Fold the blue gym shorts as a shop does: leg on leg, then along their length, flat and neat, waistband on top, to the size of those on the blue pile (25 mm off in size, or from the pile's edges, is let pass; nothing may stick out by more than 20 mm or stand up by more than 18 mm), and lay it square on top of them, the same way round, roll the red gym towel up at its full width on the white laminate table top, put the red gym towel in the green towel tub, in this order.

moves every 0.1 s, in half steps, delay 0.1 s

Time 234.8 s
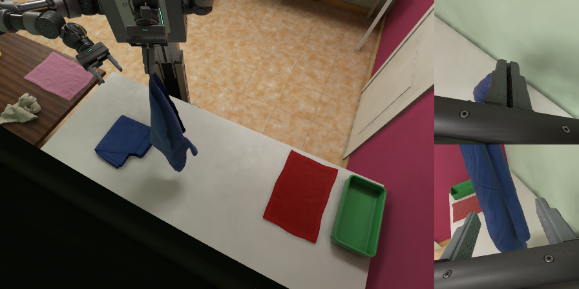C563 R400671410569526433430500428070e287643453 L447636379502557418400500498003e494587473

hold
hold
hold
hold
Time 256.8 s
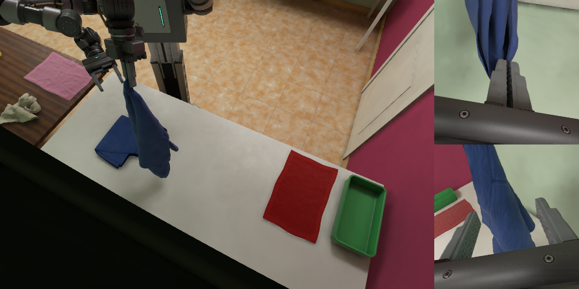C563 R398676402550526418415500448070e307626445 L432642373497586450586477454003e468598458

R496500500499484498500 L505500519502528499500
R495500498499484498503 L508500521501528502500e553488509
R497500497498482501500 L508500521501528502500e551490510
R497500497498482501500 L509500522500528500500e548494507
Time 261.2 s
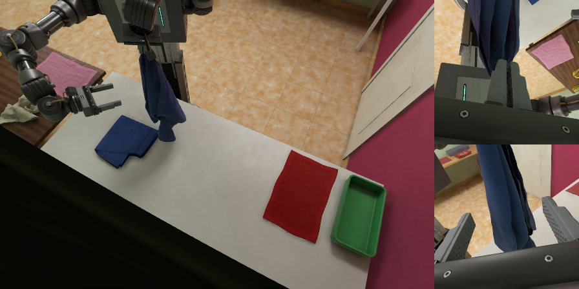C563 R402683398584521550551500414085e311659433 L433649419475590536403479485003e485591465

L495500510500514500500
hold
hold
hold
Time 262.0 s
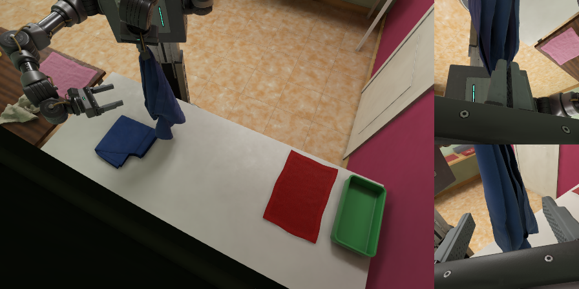C563 R402683399582521553554500416085e314659432 L432649420477590537403479491003e483591465

hold
hold
hold
hold
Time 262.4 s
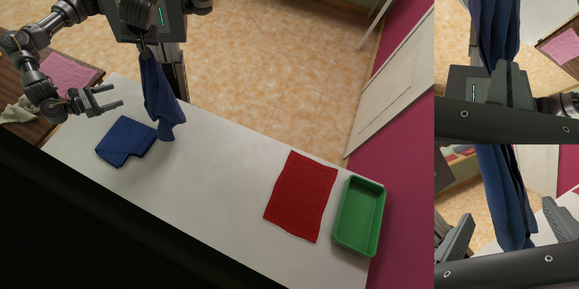C563 R402683399582521553554500416085e314659432 L432649420477590537403479491003e483591465

hold
hold
hold
hold
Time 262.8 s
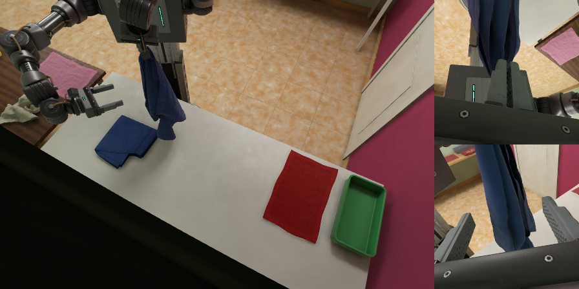C563 R402683399582521553554500416085e314659432 L432649420477590537403479490003e483591465

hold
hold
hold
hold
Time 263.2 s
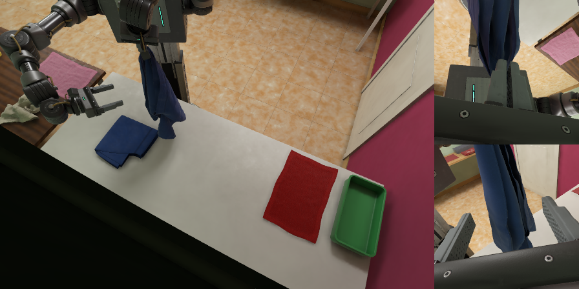C563 R402683399582521553554500416085e314659432 L432649420477590537403479490003e483591465

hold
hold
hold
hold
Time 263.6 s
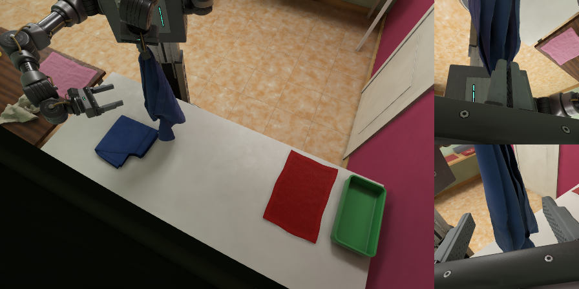C563 R402683399582521553554500416085e314659432 L432649420477590537403479490003e483591465

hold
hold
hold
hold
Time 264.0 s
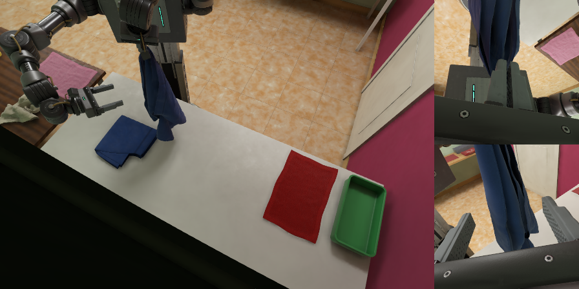C563 R402683399582521553554500416085e314659432 L432649420477590537403479490003e483591465

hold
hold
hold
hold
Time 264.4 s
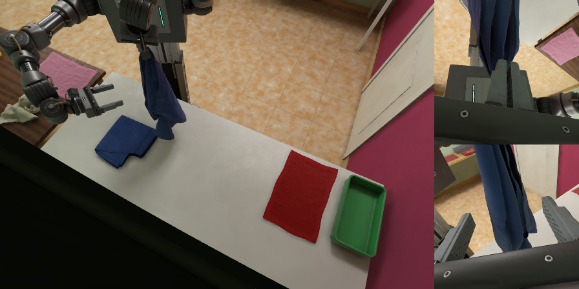C563 R402683399582521553554500416085e314659432 L432649420477590537403479490003e483591465

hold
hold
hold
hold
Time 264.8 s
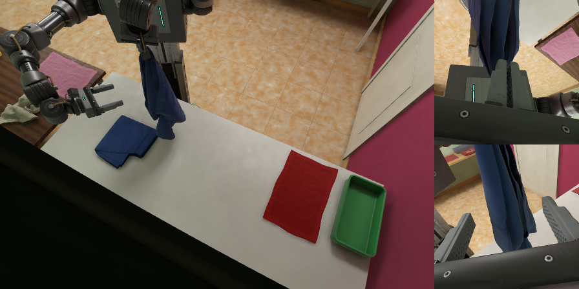C563 R402683399582521553554500416085e314659432 L432649420477590537403479490003e483591465

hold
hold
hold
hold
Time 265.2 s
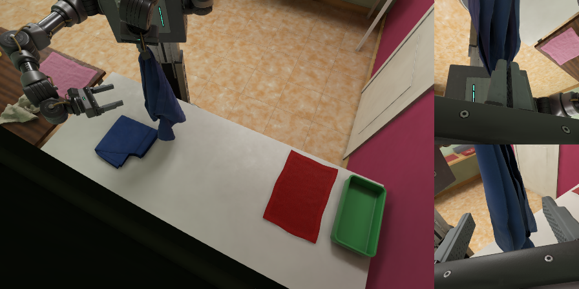C563 R402683399582521553554500416085e314659432 L432649420477590537403479490003e483591465

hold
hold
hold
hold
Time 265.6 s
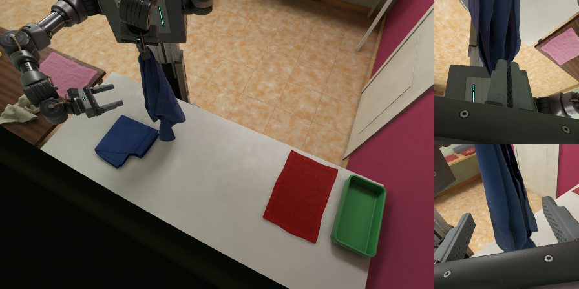C563 R402683399582521553554500416085e314659432 L432649420477590537403479490003e483591465

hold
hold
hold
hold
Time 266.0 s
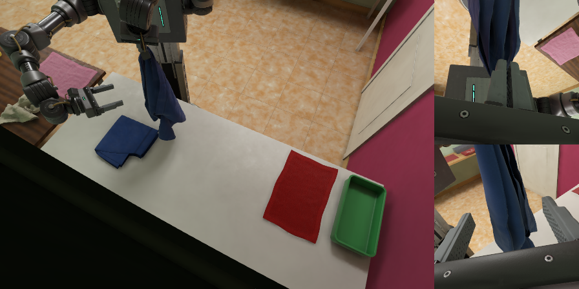C563 R402683399582521553554500416085e314659432 L432649420477590537403479490003e483591465

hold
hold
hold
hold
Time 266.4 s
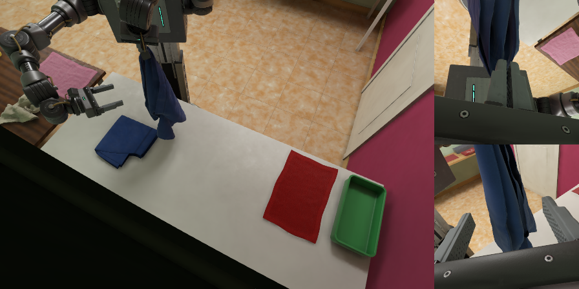C563 R402683399582521553554500416085e314659432 L432649420477590537403479490003e483591465

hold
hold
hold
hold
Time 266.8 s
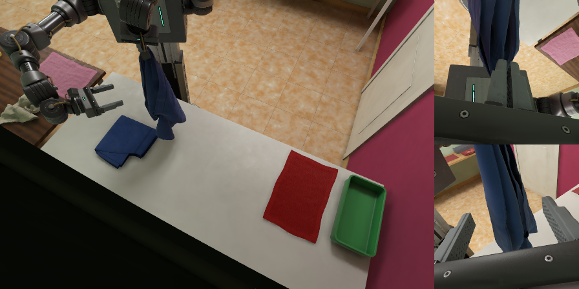C563 R402683399582521553554500416085e314659432 L432649420477590537403479490003e483591465

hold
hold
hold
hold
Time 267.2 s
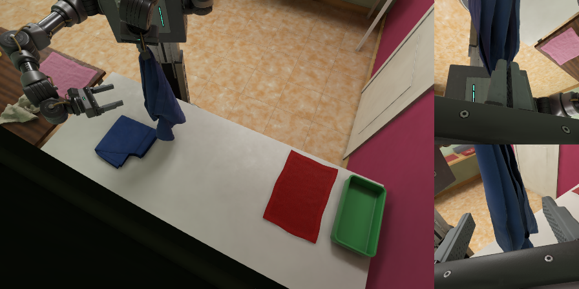C563 R402683399582521553554500416085e314659432 L432649420477590537403479490003e483591465

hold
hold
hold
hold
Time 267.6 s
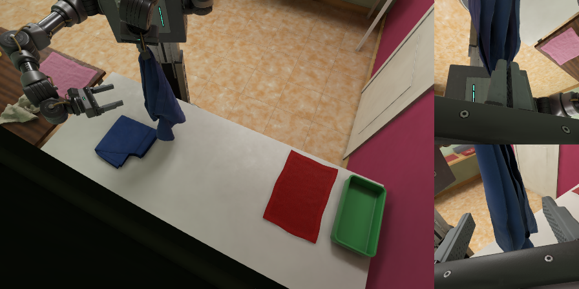C563 R402683399582521553554500416085e314659432 L432649420477590537403479490003e483591465

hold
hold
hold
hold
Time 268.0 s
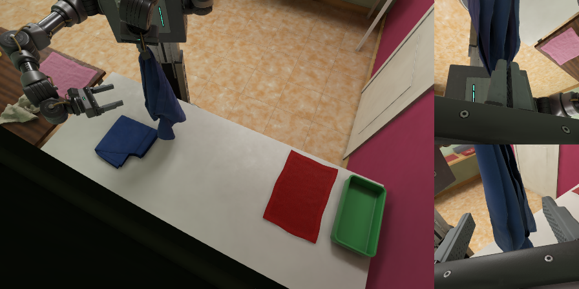C563 R402683399582521553554500416085e314659432 L432649420477590537403479490003e483591465

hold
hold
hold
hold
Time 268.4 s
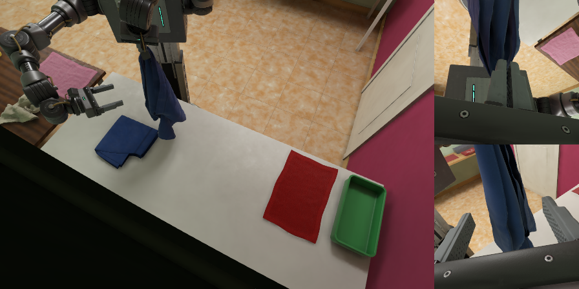C563 R402683399582521553554500416085e314659432 L432649420477590537403479490003e483591465

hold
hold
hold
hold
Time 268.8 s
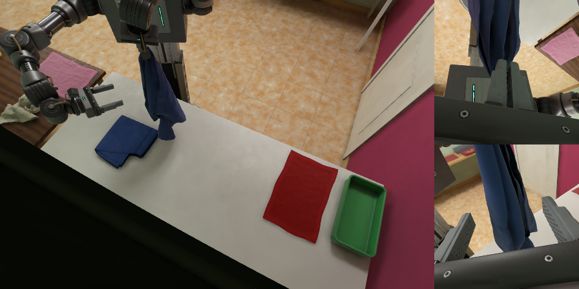C563 R402683399582521553554500416085e314659432 L432649420477590537403479490003e483591465

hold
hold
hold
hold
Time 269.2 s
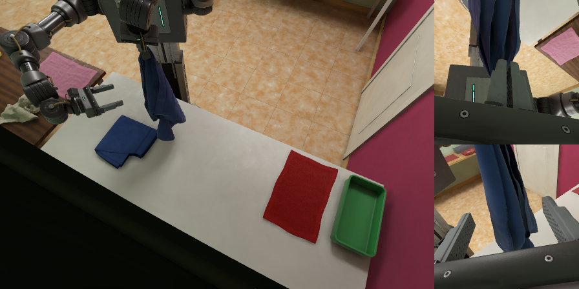C563 R402683399582521553554500416085e314659432 L432649420477590537403479490003e483591465

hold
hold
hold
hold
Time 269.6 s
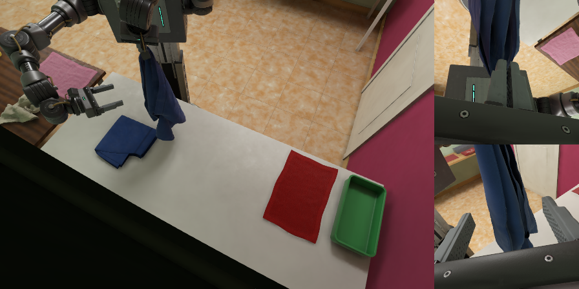C563 R402683399582521553554500416085e314659432 L432649420477590537403479490003e483591465

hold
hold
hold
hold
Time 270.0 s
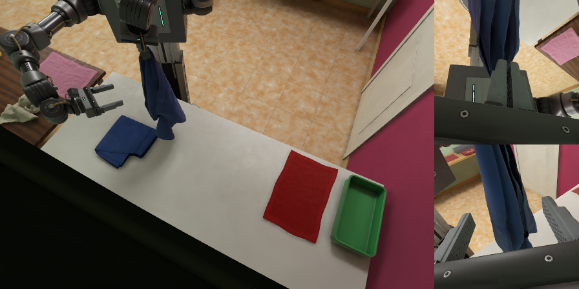C563 R402683399582521553554500416085e314659432 L432649420477590537403479490003e483591465

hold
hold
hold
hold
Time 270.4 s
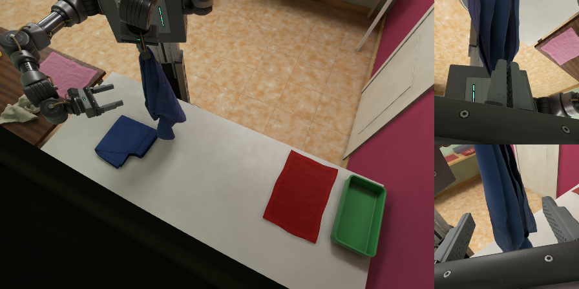C563 R402683399582521553554500416085e314659432 L432649420477590537403479490003e483591465

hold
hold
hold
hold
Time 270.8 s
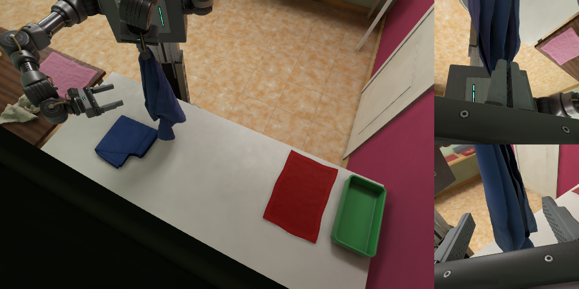C563 R402683399582521553554500416085e314659432 L432649420477590537403479490003e483591465

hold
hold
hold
R508500503500498500497
R518500508
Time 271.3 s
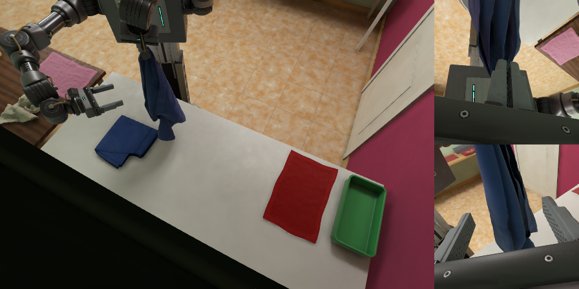C563 R402683399582521553554500416085e314659432 L432649420477590537403479490003e483591465

R530500510
R534498510498498501493
R537498512499498503500
R537498513499498503496
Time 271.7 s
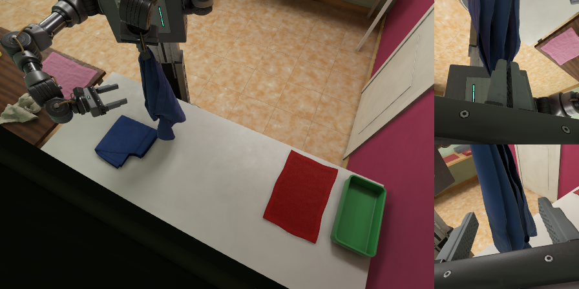C563 R408683400581522554556499417075e317659431 L432649420477590537403479490003e483591465

R540500515499498503500
R540500515499496503495
R540500515
R539500513498498501497
